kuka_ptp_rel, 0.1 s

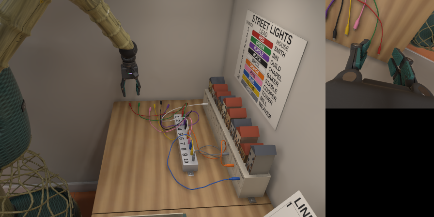R joints 140 -9 33 101 -20 -41 -39, 670 131 110, 0 2 -100, -100 9 0, 60. Torso joints 558. Base. Camera 483 -938 718, 27 79 -55, 95 -32 1

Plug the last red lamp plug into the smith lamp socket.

PTP_REL {A1 -1.56, A2 -1.02, A3 -0.36, A4 -0.23, A5 -0.49, A6 1.57, A7 -0.01}
